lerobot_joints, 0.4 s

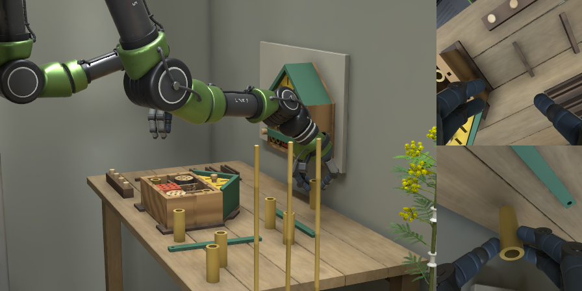R joints -8 17 66 -32 -45 -94, 678 -139 87, 35 30 -89, -61 79 2, 17, tips 0 -17 145, 12 17 147, -12 18 146. L joints -2 -5 111 -27 -77 -134, 480 250 176, 1 -2 -100, 72 69 -1, 54, tips 0 36 145, 12 -35 147, -12 -35 147. Torso joints 828. Base. Camera -424 -1413 555, 53 82 -22, 84 -55 -1
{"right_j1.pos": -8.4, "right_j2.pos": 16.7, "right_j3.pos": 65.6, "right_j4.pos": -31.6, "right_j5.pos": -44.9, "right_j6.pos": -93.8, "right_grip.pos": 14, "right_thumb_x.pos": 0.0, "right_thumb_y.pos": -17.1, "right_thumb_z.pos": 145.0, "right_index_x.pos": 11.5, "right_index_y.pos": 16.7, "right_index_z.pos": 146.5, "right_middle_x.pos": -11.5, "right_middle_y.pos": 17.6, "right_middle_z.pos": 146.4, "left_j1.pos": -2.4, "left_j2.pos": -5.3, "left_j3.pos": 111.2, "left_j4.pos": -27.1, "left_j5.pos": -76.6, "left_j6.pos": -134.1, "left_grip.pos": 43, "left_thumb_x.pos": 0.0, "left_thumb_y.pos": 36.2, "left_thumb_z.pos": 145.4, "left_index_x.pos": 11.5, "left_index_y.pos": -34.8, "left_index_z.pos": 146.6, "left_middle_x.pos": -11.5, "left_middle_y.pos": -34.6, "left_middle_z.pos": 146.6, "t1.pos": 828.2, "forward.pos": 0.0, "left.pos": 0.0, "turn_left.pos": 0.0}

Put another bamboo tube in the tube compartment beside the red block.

{"right_j1.pos": -15.0, "right_j2.pos": 3.6, "right_j3.pos": 89.8, "right_j4.pos": -23.3, "right_j5.pos": -52.6, "right_j6.pos": -106.2, "right_grip.pos": 2, "right_thumb_x.pos": 0.0, "right_thumb_y.pos": -8.8, "right_thumb_z.pos": 142.2, "right_index_x.pos": 11.5, "right_index_y.pos": 10.6, "right_index_z.pos": 144.3, "right_middle_x.pos": -11.5, "right_middle_y.pos": 11.6, "right_middle_z.pos": 144.4, "left_j1.pos": -0.7, "left_j2.pos": -4.6, "left_j3.pos": 111.1, "left_j4.pos": -27.0, "left_j5.pos": -76.3, "left_j6.pos": -137.5, "left_grip.pos": 43, "left_thumb_x.pos": 0.0, "left_thumb_y.pos": 36.3, "left_thumb_z.pos": 145.3, "left_index_x.pos": 11.5, "left_index_y.pos": -34.7, "left_index_z.pos": 146.7, "left_middle_x.pos": -11.5, "left_middle_y.pos": -34.7, "left_middle_z.pos": 146.7, "t1.pos": 828.2, "forward.pos": -0.1, "left.pos": -0.2, "turn_left.pos": 0.0}
